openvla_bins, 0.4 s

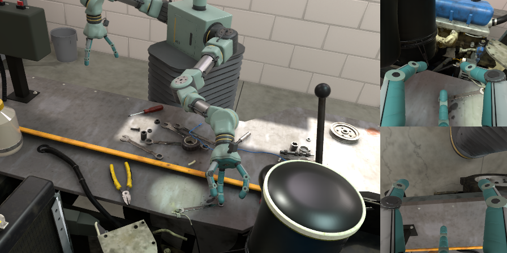R -405 -312 1486, -9 79 60, 65 50 -57, 142, tips 0 -82 147, 71 41 147, -71 41 147. L 103 198 986, -3 91 -42, -77 -29 -57, 77, tips 0 46 146, 40 -23 146, -41 -24 147. Camera 796, 9 -80 -60

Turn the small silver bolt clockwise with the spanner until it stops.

128 128 128 128 128 128 255 128 128 128 128 128 128 128 128 128 129 131 129 146 124 133 135 128 128 128 128 128 128 128 128 128
